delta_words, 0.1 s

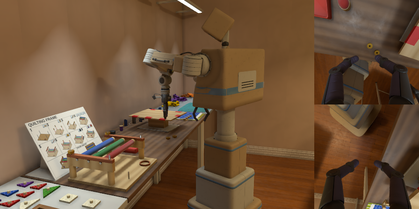R 301 450 1802, 0 100 -1, -98 0 18, 37, tips 0 -27 146, 0 26 146. L 45 381 1649, 0 100 0, 17 0 99, 40, tips 0 29 146, 0 -28 146. Base. Camera 548, -1 18 98, 100 3 0

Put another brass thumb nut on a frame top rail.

R left 1 near 2 tipaway 0t500500500i500500500 L left 1 near 1 tipaway 0 close 1t500500500i500500500 B497486487
